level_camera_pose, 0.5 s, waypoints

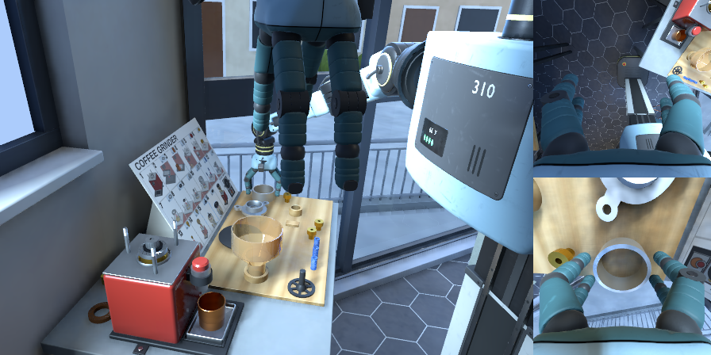R 7 573 1157, 0 100 0, -99 0 11, 82, tips 18 -49 131, 19 49 131, -19 49 131, -19 -49 131. L 27 99 293, 0 100 0, -17 0 99, 112, tips 19 66 131, 19 -66 131, -19 -66 131, -19 66 131. Base. Camera 605, 1 42 91, 100 -3 0
R502643539500600500401500511082t500500500i500500500m500500500r500500500 L507525323500600500483500599112t500500500i500500500m500500500r500500500 B500500500

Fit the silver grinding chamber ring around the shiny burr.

R502644539500600500401500511058t500512500i500489500m500487500r500511500
